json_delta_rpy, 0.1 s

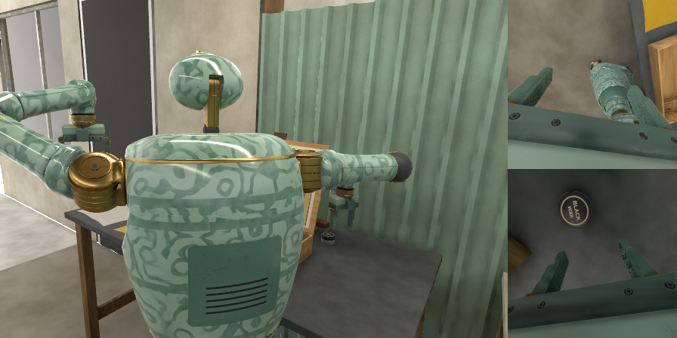R 355 -587 91, 0 0 -100, 10 -99 0, 75. L 449 307 354, 0 0 -100, 0 -100 0, 110. Base. Camera -672 169 599, 91 -34 -23, -34 -94 4

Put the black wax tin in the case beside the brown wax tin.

{"right": {"position": {"x": 10.8, "y": 5.4, "z": -4.2}}}
